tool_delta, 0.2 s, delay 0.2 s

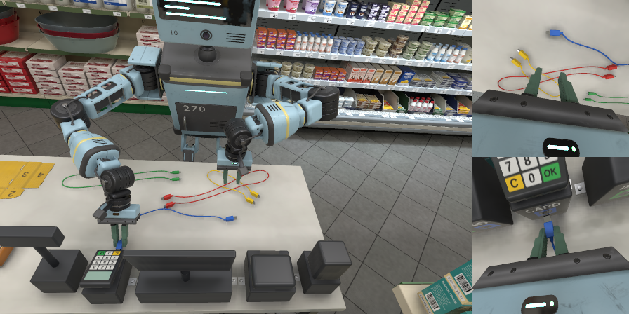R -293 759 386, 1 86 -51, -100 0 -3, 15. L 46 657 582, -1 100 -1, -100 -1 -5, 34. Base. Camera 1665, 6 68 73, 100 -9 0

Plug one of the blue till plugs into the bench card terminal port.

R510500505500500500485 L500500500 B500500500
